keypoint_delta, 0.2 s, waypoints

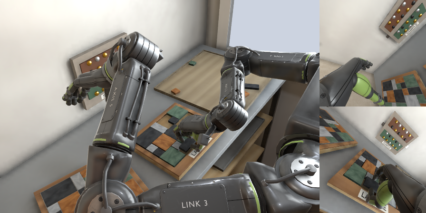R 54 662 621, -10 99 7, -76 -13 64, 14, tips 17 27 107, 18 66 108, 7 45 63, -10 43 56, -22 42 51. L -187 426 529, -29 94 -15, 79 15 -59, 96, tips 15 12 123, 21 -106 124, 4 -106 125, -13 -107 122, -28 -104 102. Base. Camera 701, -3 63 78, 100 5 0

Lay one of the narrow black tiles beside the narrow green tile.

R500504500490498508510502491t500508497i500492497m500500500r500500500l501499501 L500500500 B500500500
